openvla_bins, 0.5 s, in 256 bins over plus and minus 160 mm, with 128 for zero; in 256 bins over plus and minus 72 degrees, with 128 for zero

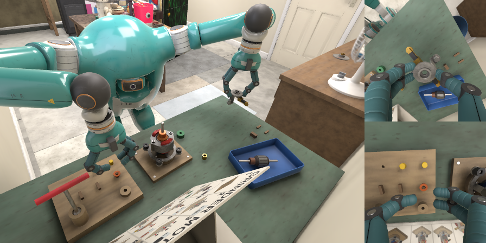R -179 117 548, -2 74 67, 78 -41 48, 26, tips 0 -22 130, 12 21 130, -12 21 130. L 191 -102 709, -7 76 64, 100 8 2, 35, tips 0 26 145, 12 -25 146, -12 -27 147. Base. Camera 526, 7 -76 -65

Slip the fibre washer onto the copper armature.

126 147 145 128 128 128 53 128 128 128 128 128 128 128 128 128 128 128 128 128 128 128 41 128 128 128 128 128 128 128 128 128 128 128 128
